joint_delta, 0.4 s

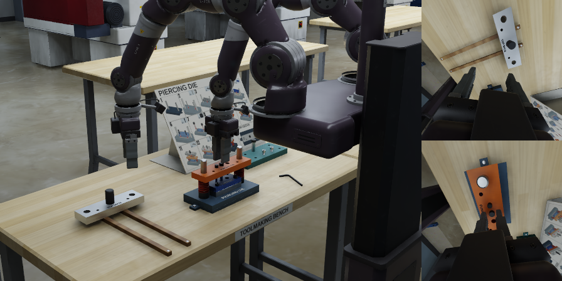R joints -35 43 33 87 1 17 -55, 377 37 130, 0 1 -100, 100 -1 0, 21. L joints 18 30 45 74 0 30 40, 452 317 184, 1 0 -100, 85 -52 1, 70. Torso joints 918. Base. Camera -702 1198 736, 66 -68 -33, -72 -69 0

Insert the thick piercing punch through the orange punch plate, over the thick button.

R596433494546498529474507 L499501499499500501501500 B500500500
